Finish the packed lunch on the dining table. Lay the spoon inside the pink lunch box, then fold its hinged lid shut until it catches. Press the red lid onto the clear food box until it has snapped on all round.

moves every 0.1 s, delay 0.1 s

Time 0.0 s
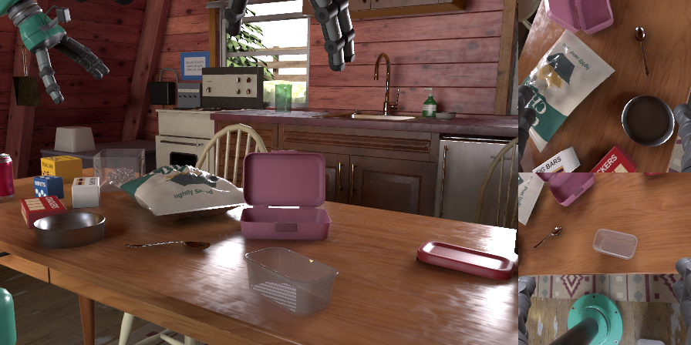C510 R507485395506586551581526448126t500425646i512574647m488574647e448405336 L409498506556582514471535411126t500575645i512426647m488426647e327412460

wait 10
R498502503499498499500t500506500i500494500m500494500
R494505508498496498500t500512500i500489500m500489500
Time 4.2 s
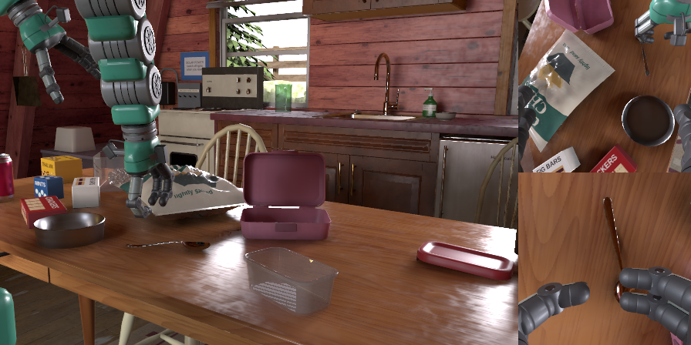C510 R450559478507597523526476593024t500479629i512520630m488520630e439435431 L409498506556582514471535411126t500575645i512426647m488426647e328412460

R489518517499488498500
R493512510500493499500
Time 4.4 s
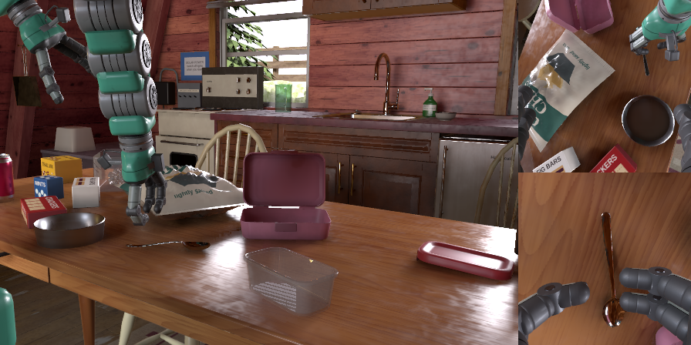C510 R447564483507597523515476596024t500479629i512520630m488520630e438439437 L409498506556582514471535411126t500575645i512426647m488426647e328412460

R497505504500496499500
hold
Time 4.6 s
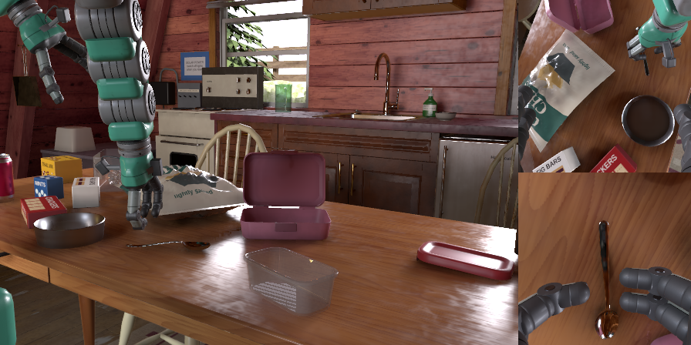C510 R446566485506597523511476596024t500479629i512520630m488520630e437441440 L409498506556582514471535411126t500575645i512426647m488426647e328412460

R500500499500500500500
hold
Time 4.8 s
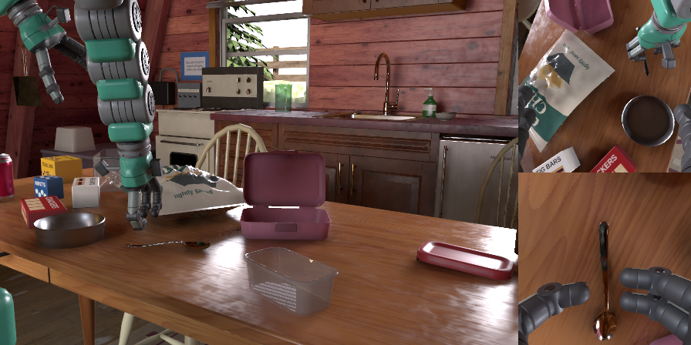C510 R446566485507597523510476597024t500479629i512520630m488520630e437442441 L409498506556582514471535411126t500575645i512426647m488426647e327412460

hold
R500500500
R500502501499500500500
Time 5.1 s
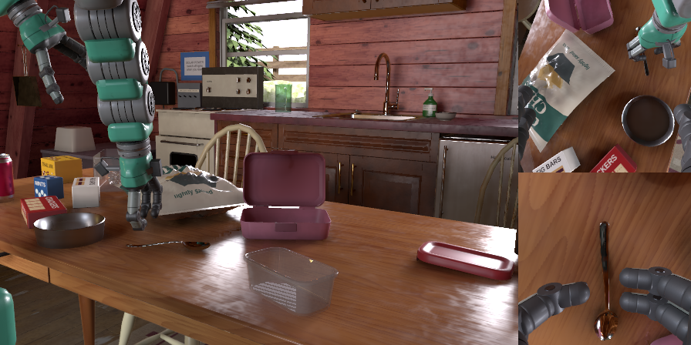C510 R446566485507597523511476597024t500479629i512520630m488520630e437442440 L409498506556582514471535411126t500575645i512426647m488426647e327412460

R500505502497501500500
R500511504494502500500
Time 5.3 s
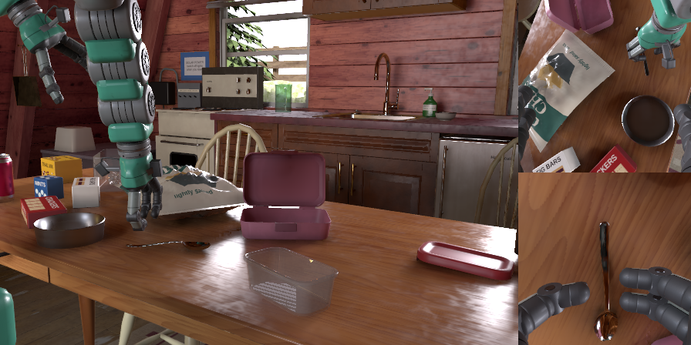C510 R446566485507597522511477597024t500479629i512520630m488520630e437442441 L409498506556582514471535411126t500575645i512426647m488426647e327412460

R501517507491503499500
R502520509489503499500
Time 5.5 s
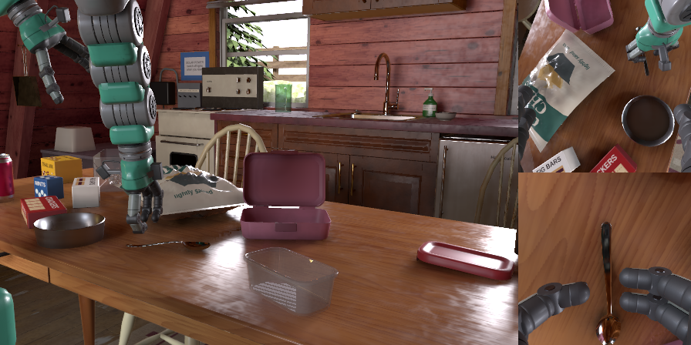C510 R446569486507598517513482598024t500479629i512520630m488520630e437443443 L409498506556582514471535411126t500575645i512426647m488426647e327412460

R501519507490503499500
R501517505493502500500
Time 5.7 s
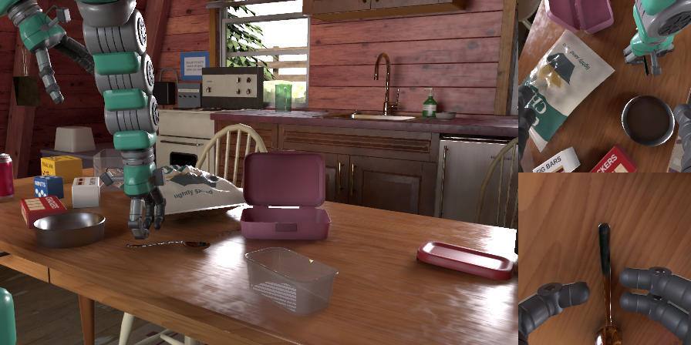C510 R446573487507599509515490598024t500479629i512520630m488520630e436447450 L409498506556582514471535411126t500575645i512426647m488426647e327412460

R500514503
R500511501499500500500t500505500i500495500m500495500
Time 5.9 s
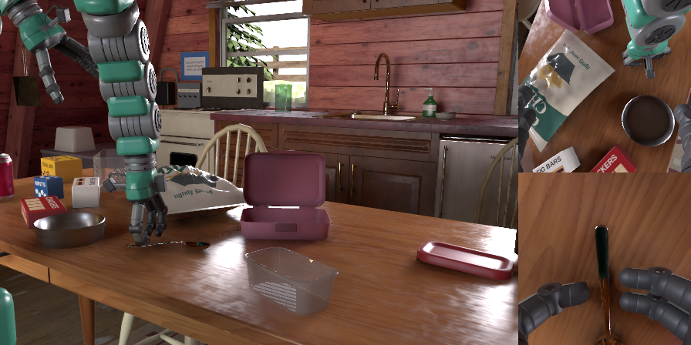C510 R447576488507600504516494599024t500479629i512520630m488520630e436451454 L409498506556582514471535411126t500575645i512426647m488426647e327412460

R500510500
R500508500
